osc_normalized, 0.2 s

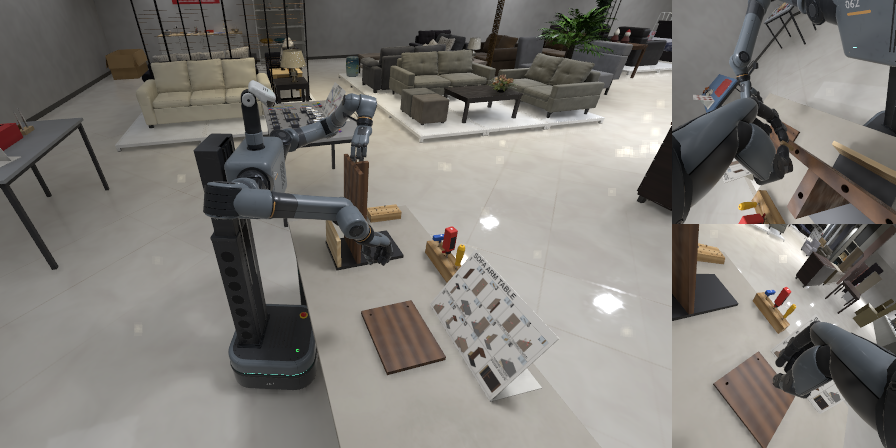R 499 -342 1065, 1 0 -100, 80 60 0, 10, tips 17 33 123, 25 60 125, 6 60 125, -14 61 121. L 436 82 1234, -1 0 -100, 16 99 0, 0, tips 17 -36 107, 25 -54 108, 6 -45 66, -13 -42 58. Base. Camera 433 -1232 1799, -6 83 -56, 100 6 -1

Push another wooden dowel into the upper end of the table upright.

[0.000, 0.000, 0.000, 0.000, 0.000, 0.000, 0.79, 0.000, 0.000, 0.000, 0.000, 0.000, 0.000, 0.000, 0.000, 0.000, 0.000, 0.000, 0.000, 0.001, -0.001, -0.038, 0.000, 0.000, 0.000, 1.00, 0.000, 0.000, 0.000, 0.000, 0.000, 0.000, 0.000, 0.000, 0.000, 0.000, 0.000, 0.000, 0.000, 0.000, 0.000]
